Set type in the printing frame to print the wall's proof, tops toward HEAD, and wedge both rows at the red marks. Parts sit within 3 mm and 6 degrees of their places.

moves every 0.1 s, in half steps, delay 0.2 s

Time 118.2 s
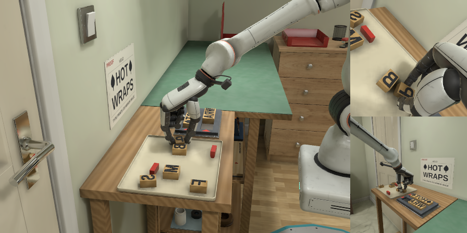C523 R502623493500600500400500491012t522542677i522590678m509562606r486557594l470555585e625510488

Rt501508498i501494498m500500495r500500496l501501496
Rt501507499m500500495r500500496l501501496
Rr500500496
Rm500500496r500501496l500501497
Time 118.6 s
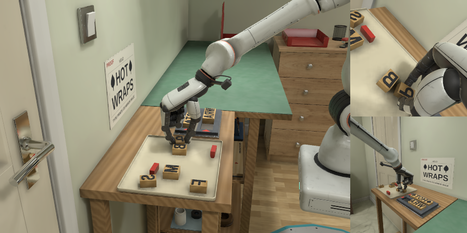C523 R502623493500600500400500491010t521544676i522589678m509562600r486557589l470556580e625510488

R502496501i500494499m500500496r500501496l500501497
R502488501
R502478501m500500496r500501496l500501497
R501468503
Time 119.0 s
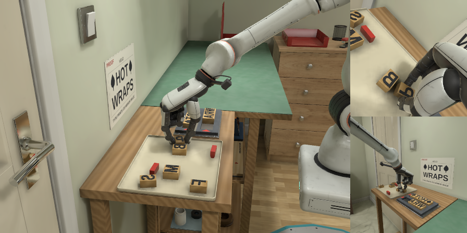C523 R502623493500600500400500491010t522544676i522589678m509562594r486558584l470558576e625510488

R496464500500496500500m500501497r499502498l500501498
R470470495499486497500
R443482487500476496500m500502498r499502499l500501499
R428502485500470496500
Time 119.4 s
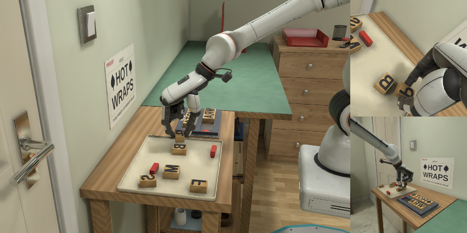C523 R501616493500600500401500489010t522544676i522589678m509562590r486559580l469559573e625510488

R430514486499472497500
R458524492498482499500
R488528498
R502524501
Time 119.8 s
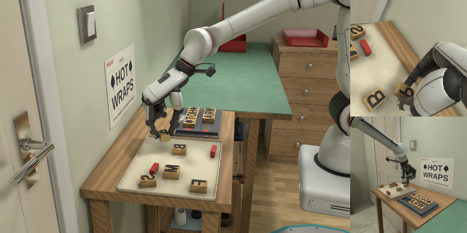C523 R487617490504600501405504469011t522544676i522589678m509564589r485560580l469560572e608513490

R504520501
R502514501
R503510499t500505499i501495499
Rt500502500i500498500
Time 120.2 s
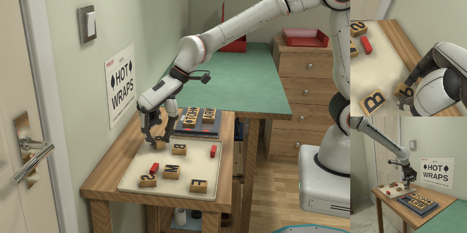C523 R487623490503600500405503468011t522544676i522589678m509564589r485560580l469560572e607514490

Rt500499500i500501500
Rt500499500i500501500
Rt500498500i500502500
Rt500498500i499502500
Rt500495500i499505500m500499502r500499502l500499502
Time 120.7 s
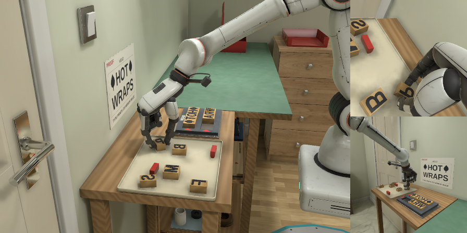C523 R487624489503600500405503468014t521542677i522591678m509564589r485560580l469560572e607514490

Ri500504500m500500503r500498506l500500504
Rm500498510r500499505l501498504
Rm500499506r500498509l501497508
Rm499499509
Rm499500507r500499506l500500504
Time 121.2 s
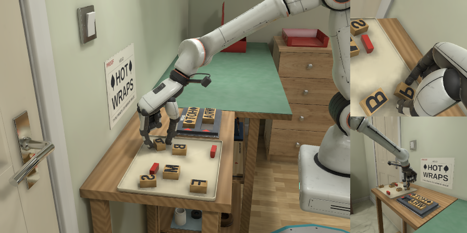C523 R487624489503600500405503468020t521537677i522596678m510562596r486559585l469558577e607514490

Rm499500507r500500503l501500502
Rl501500502
Rr500500501
Rl501499501
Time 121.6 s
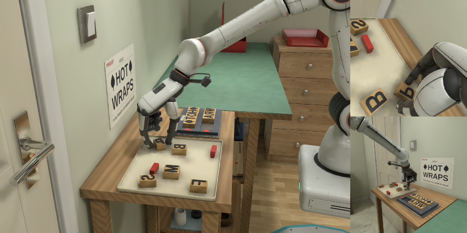C523 R486624489503600500405503468020t521537677i522596679m509561604r486557593l469556583e607514490

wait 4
R504490501
R504480501
R502468501
R502462501500502500500t500498500i499502500
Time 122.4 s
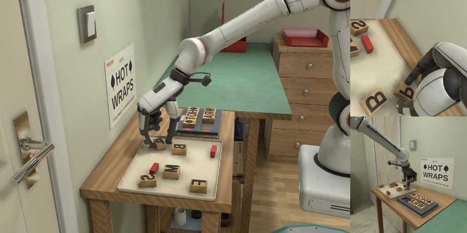C523 R487622489503600500405503468020t521537677i522596679m508561605r486557594l470555584e608514490

R502468501500510500500t500494500i499506500
R501480503500520500500t500494500
R502492501500528500500
R502496501500536500500
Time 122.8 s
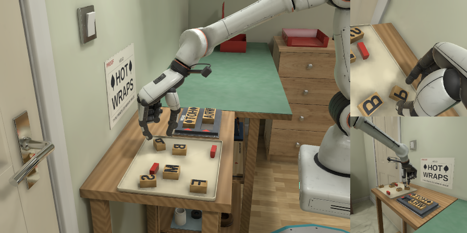C523 R487616490503600500403503476028t521532677i521601679m508562605r486557594l470555584e611513489

R502498501502540501500
R502498501502540501500
R502498501502538501500
R502498501502538501500
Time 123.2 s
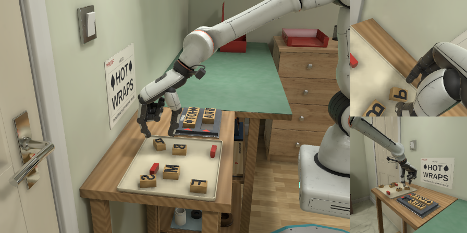C523 R487616490503600498400503504030t521531677i521602679m508562605r486557594l470555584e614512488

R502498501504538501500
R502498501504542501500
R502498501502548501500
R499498502502552501500
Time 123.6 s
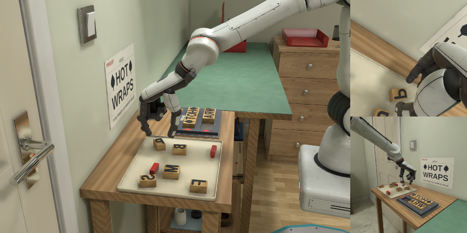C523 R487615490501600498406502533030t521531677i521602679m508562605r486557594l470555584e615512486

R499498502504560501500
R502498501504570500500
R502500501504572500500
R500500500503568499500
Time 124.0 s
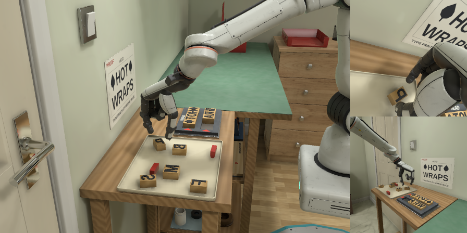C523 R487615490500600498430501572030t521531677i521602679m508562605r486557594l470555584e609513484

R500500500503552497500
R502500501503534497500
R504502501501518498500
hold
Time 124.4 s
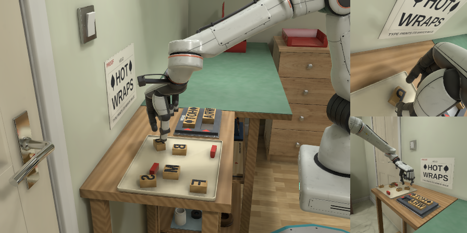C523 R486615490499600500464500593030t521531677i521602679m508562605r486557594l470555584e600516480

hold
R502498501
hold
R503502499500502500500
R503508497500504500500
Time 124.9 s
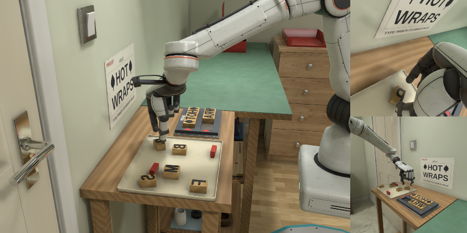C523 R487616490500600500466500594030t521531677i521602679m508562605r486557594l470555584e599517480

R503516499
R502522501
R502524501
R502520501
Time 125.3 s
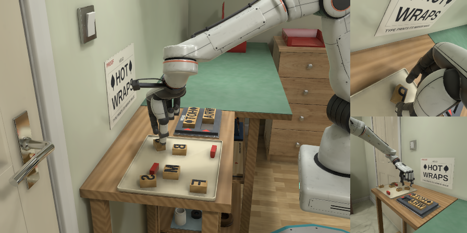C523 R487619489500600500468500595030t521531677i521602679m508562605r486557594l470555584e597518479

R502512501500500500500
R504506501
R502502501
R502500501
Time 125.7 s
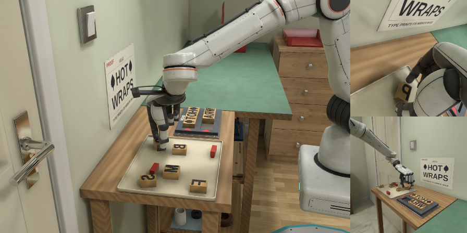C523 R487623489500600500468500595030t521531677i521602679m508562605r486557594l470555584e596518479

hold
Rt500506500i500494500
Rt500507500i500493500
Rt500506500i500492499
Rt500505500i500494499
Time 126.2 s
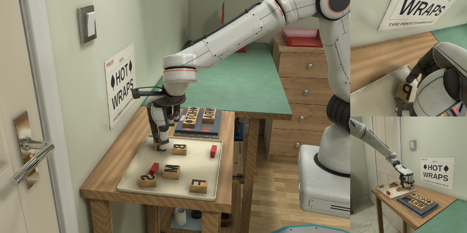C523 R487623489500600500468500595025t521534677i521599679m508562605r486557594l470555584e596518479

Rt500503499i500494499r500500499
Rt501507498i501491498m500500496r500500496l500501497
Rl501500496
Rt501508498i501491498m500500495r500500496l501501496
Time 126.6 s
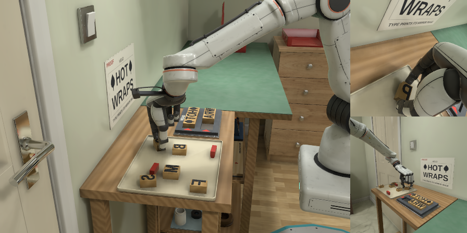C523 R487623489500600500468500595021t521536677i521596678m508562605r486557593l470555584e596518479

Rm500500495r500500496l501501496
Rr500500496
Rm500500496r500501496l500501497
R501496503m500500496r500501496l500501497
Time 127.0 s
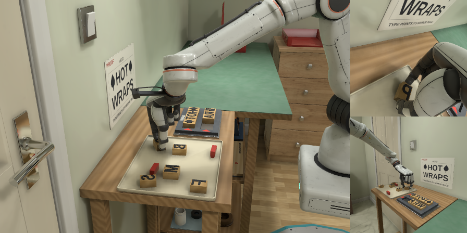C523 R487623489500600500468500595021t521536676i522595678m509562598r486557587l470557578e596518479

R501486503m500500496r500501496l500501497
R502476501m500500496r500501496l500501497
R504466501
R507462505500498500500m500501497r499502498l500501498
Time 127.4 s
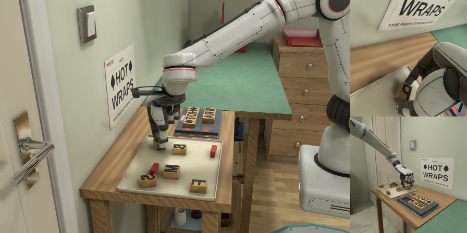C523 R487621489500600500468500595021t521536676i522595678m509562593r486558583l470558575e596518479

R515464512500492500500
R529472526502480501500
R552482550504462501500m500501500r500502499
R573492567504448501500
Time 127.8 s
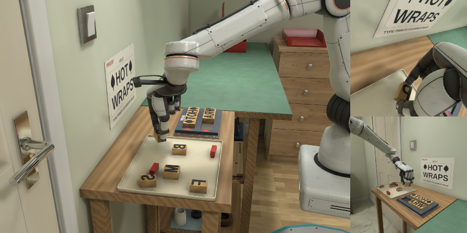C523 R488614491500600500464500593021t521536676i521595678m509563589r486559580l469559572e603515481

R585496575503442503500
R583498573503442503500
R571498561503452503500
R551498545503466503500
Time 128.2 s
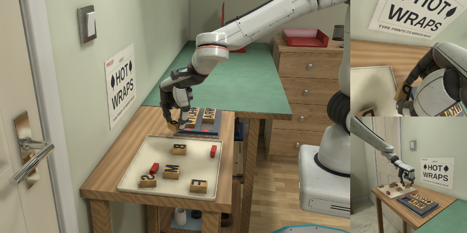C523 R503613505498600503431497572021t521536676i521595678m509564589r486561579l469559572e630510487

R543500540501472503500
R541500539501472503500
R538500534501474503500
R532500527502480501500
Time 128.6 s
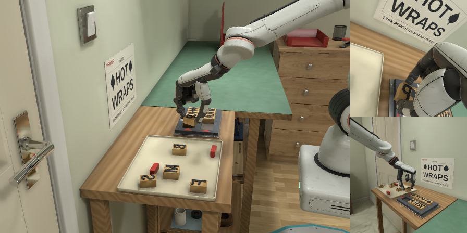C523 R514613515495600503414494550022t521536676i521595678m509564589r486561579l469559572e644511484

R527502525502482501500
R525502525500482500500
R527502525499482502500
R527502525499482502500
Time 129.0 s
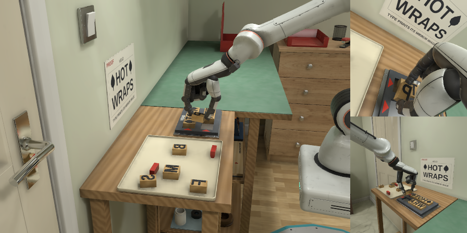C523 R520613521493600503407492536022t521536676i521595678m509564589r486561579l469559572e648512481

R525502525501482503500
R524504522502482501500
R519506518500486500500
hold
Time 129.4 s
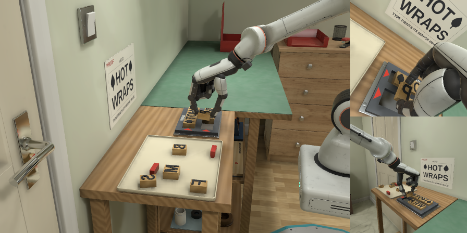C523 R526614527491600503403491523021t521536676i521595678m509564589r486561579l469559572e648512477

hold
hold
hold
hold
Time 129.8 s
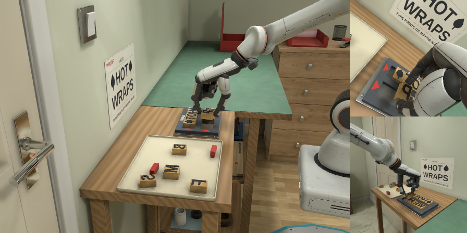C523 R527614528491600502402491519021t521536676i521595678m509564589r486561579l469559572e647512477

hold
R500500500
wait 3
R502506501502500501500
R501516503504500500500
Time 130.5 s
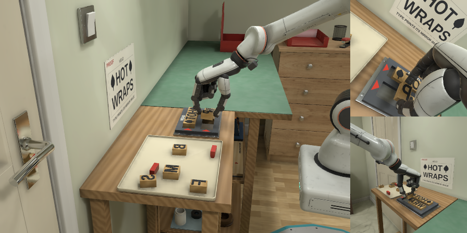C523 R527614528491600502402491519021t521536676i521595678m509564589r486561579l469559572e647512477

R501520503t499508499
R502518501
R502514501
R503510499
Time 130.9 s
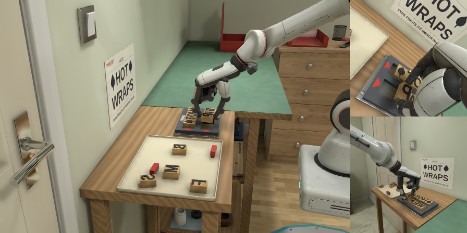C523 R527618529491600504402491518022t520536677i521595678m509564589r486561579l469559572e646512478

R507504498
R510500497
R506502500500500496500
R502506501497500490500
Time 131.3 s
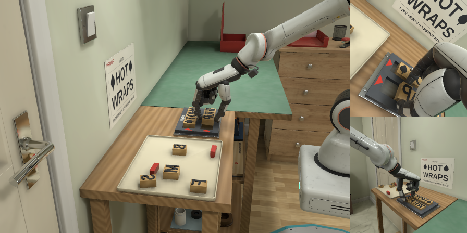C523 R528620528491600504402491518021t520537677i521595678m509564589r486561579l469559572e646512478

R497506501497500490500
R497504501498500493500
R500502506
R499500508
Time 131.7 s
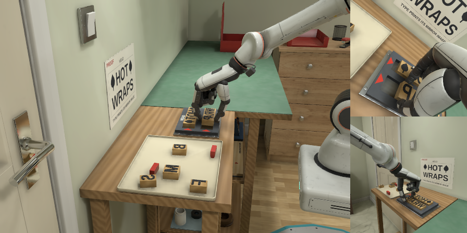C523 R528621529497600503402496519021t520538677i521596678m509564589r486561579l469559572e644511480

R500500506
hold
hold
hold
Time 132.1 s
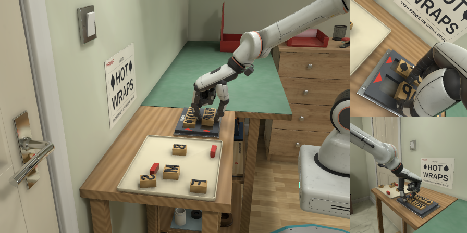C523 R528621530497600503402497519021t521537677i521596678m509564589r486561579l469559572e643511480

R502498501t501506499i501493499
Rt500502500i500498500
Rt500499500i500501500
Rt500499500i500501500
Rt500498500i500502500
Rt500498500i500502500
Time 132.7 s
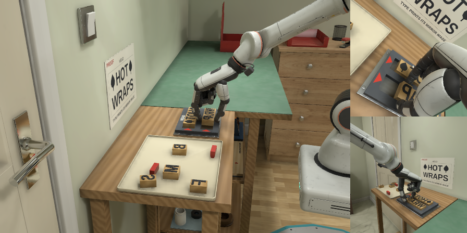C523 R528621530497600503402497519023t521536677i521597679m509564589r486561579l469559572e643511480

Rt500497500i500502500
Rt500498500m500499506r500499502l500499502
Rm500499508r500497509l501497508
Rm500500508
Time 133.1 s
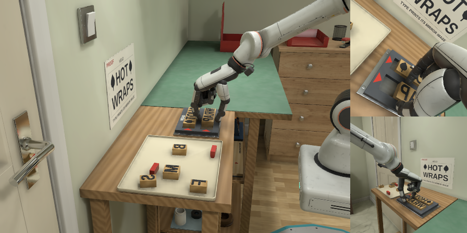C523 R528621530497600503402497519027t521533677i521600679m509563591r486561580l469559573e643511480

Rm500500503r500499506
R502498505m500500503r500500503l500500502
R503498510i500500499m500500503l500500502
R501496513m500500503r500499502
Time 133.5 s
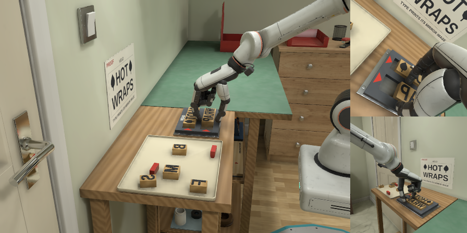C523 R528621530497600503402497519027t521533677i521600679m509562598r486558589l469556580e643511480

R503492514m500500503r500499502l501500502
R503488514m500500503r500500503l501500502
R503484510m500500503r500500502
R502480505m500500503r500500502l500499502
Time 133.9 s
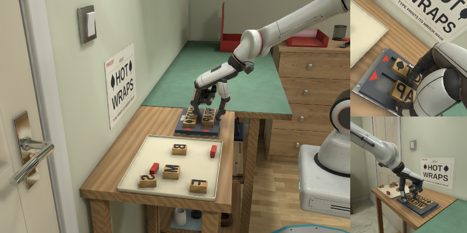C523 R529619533497600503402497519027t521533677i522600678m509562602r486557592l470556583e642511480

R501480503
R502488501
R500496500
hold
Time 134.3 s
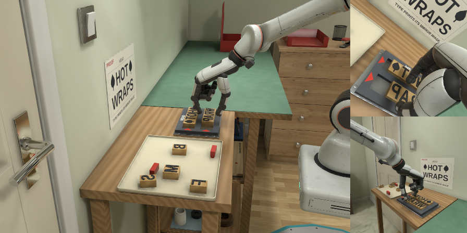C523 R529616534497600503402497519027t521533677i522600678m509562605r486557594l469555585e644511479

hold
R494492489t501498500i500502501
R485484473500498500500
R471486446500494500500i500501500
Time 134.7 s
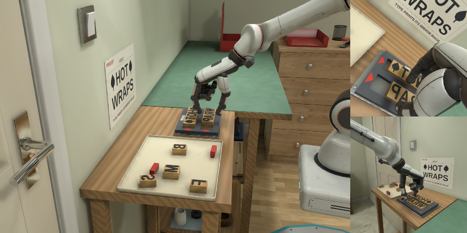C523 R528615533497600503402497519028t521532677i522601678m509562605r486557594l469555585e644511479

R459492422498492499500
R452498407498492499500
R449498399498492499500
R447500394498492499500
